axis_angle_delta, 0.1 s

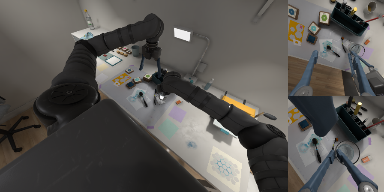R 467 270 128, 31 39 -87, 84 -54 6, 4. L 469 372 248, 0 0 -100, 21 -98 0, 124. Camera 74 51 658, 43 41 -80, 69 -72 0

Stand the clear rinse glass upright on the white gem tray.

right position: -0.8 1.0 -1.1; rotation: 0.10 -0.10 0.99 2.8; gripper: 0.0
left position: 0.0 0.0 0.0; rotation: -0.77 -0.57 -0.29 0.1
